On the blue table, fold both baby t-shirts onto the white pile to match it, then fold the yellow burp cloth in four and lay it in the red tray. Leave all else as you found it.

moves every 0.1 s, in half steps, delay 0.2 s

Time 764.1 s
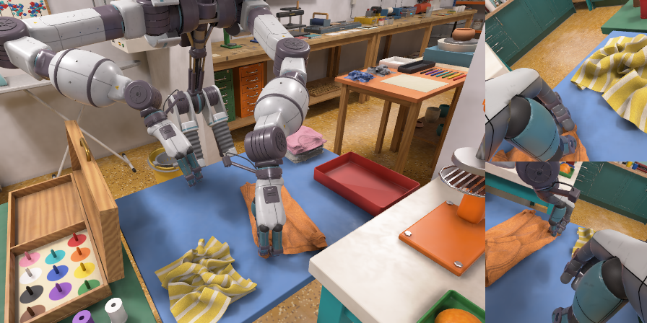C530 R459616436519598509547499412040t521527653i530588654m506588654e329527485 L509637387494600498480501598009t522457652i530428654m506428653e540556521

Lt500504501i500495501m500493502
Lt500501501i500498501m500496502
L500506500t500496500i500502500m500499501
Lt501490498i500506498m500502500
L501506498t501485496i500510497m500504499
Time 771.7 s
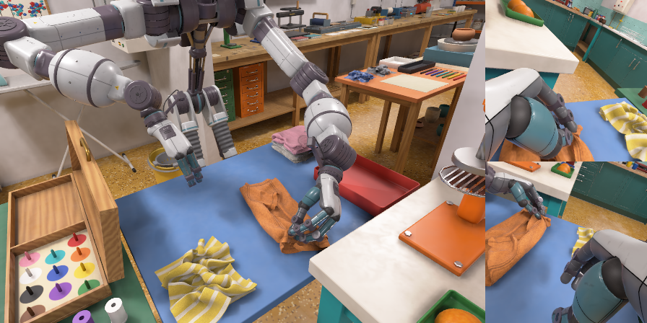C530 R459616436519598509547499412040t521527653i530588654m506588654e329527485 L528631393425559471463499593000t520445651i532435654m506433653e562583547

L501500498t506473487
L502500497498498499500t504483493i497512495m501506497
L503500495t502500500i498501499m500499500
L503500495498498499500t502508502i498496501m500497501e506494499
L503498495498498496500t502512503i498493501m500494501e507492500
L505500496498496496500t503510503i498496501m500497501
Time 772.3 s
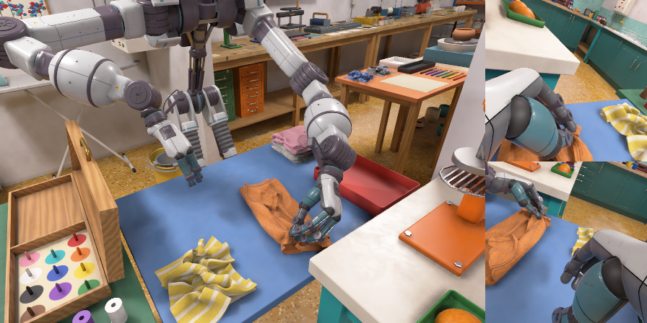C530 R459616436519598509547499412040t521527653i530588654m506588654e329527485 L529631392425559470462500593000t519446651i531433654m506431654e562583546

L503500495t501508501i499494500m500496500
L503502495498498499500t500501500i500499500m500499500
L503500495500498497500t500503500i500497500m500497500
L503500495500498497500t499500500i500499500m500499500
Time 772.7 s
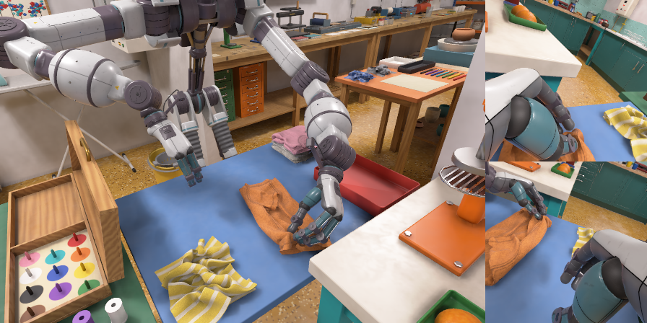C530 R459616436519598509547499412040t521527653i530588654m506588654e329527485 L530631391427560468461502592011t522458654i529427655m506427655e563582546

L505500493t500504500i500496500m500496500
L505502493t500500499i500499500m500499500
L505500493t500503500i500497500m500496500
L504498491t500501500i500499500m500499500
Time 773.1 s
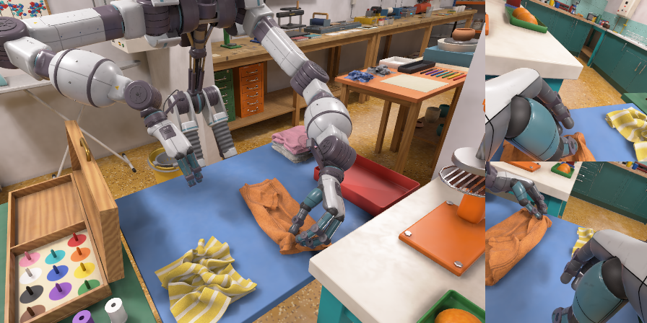C530 R459616436519598509547499412040t521527653i530588654m506588654e329527485 L531631390428561467460503592016t521460654i529424655m506424655e562582545

L504500491t500504500i500496500m500496500
L506500492t500507500i500493500m500494500
Lt500509500i500492500m500492500
hold
